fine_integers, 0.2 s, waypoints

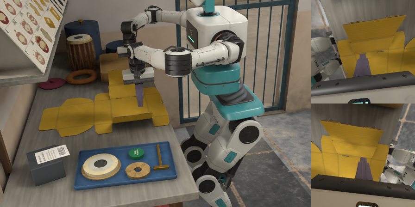R 415 -185 94, 0 13 -99, -100 -1 -1, 0. L 411 115 96, 1 -13 -99, 100 1 1, 0. Base. Camera 503 1495 803, -10 -88 -46, -99 15 -6
41477,-18502,9414,-21626,21455,1311,0,41141,11549,9570,21354,21577,-1280,0,0,0,0

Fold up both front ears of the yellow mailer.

37031,-20769,9126,-22014,21661,926,0,36637,13777,9236,21639,21907,-903,0,1,0,-1
